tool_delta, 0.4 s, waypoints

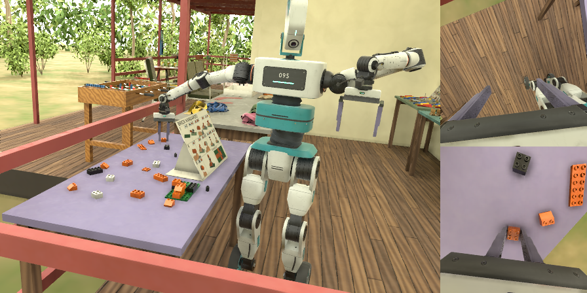R -316 600 2289, 0 100 0, -97 0 -22, 38. L 561 292 1447, 0 100 0, -91 0 41, 128. Base. Camera 618, 2 26 96, 100 -7 0

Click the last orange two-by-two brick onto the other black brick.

R500500494500500499462 L500499501 B500500500
